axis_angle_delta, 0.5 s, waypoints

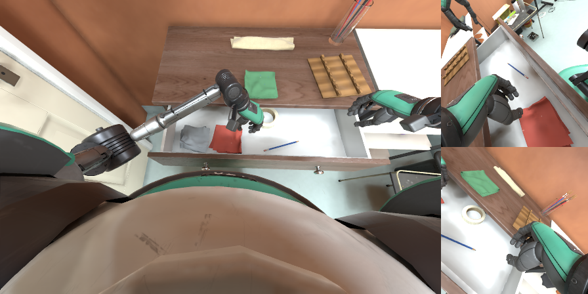R 374 -393 230, 5 2 -100, 96 28 5, 22, tips 15 28 124, 21 65 125, 4 65 125, -12 66 122, -27 68 109. L 352 -61 134, -2 14 -99, -5 99 14, 26, tips 15 -26 124, 21 -68 126, 4 -67 125, -13 -68 122, -28 -70 109. Base. Head 6 66. Camera 93 6 642, 33 4 -94, 10 -100 -1

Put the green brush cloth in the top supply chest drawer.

right position: 0.0 0.0 0.0; rotation: 0.77 -0.64 -0.06 0.6; gripper: 2.3; thumb: 0.0 0.0 0.0; index: 0.0 0.1 0.0; middle: 0.0 0.1 0.0; ring: -0.1 0.0 0.0; little: 0.0 0.0 0.0
left position: 1.3 0.3 5.6; rotation: 0.95 -0.32 -0.01 1.0; gripper: 2.8; thumb: 0.0 0.0 0.0; index: 0.0 -0.1 0.0; middle: 0.0 -0.1 0.0; ring: 0.0 0.0 0.0; little: 0.0 0.0 0.0
base: 0.0 -0.1 0.0
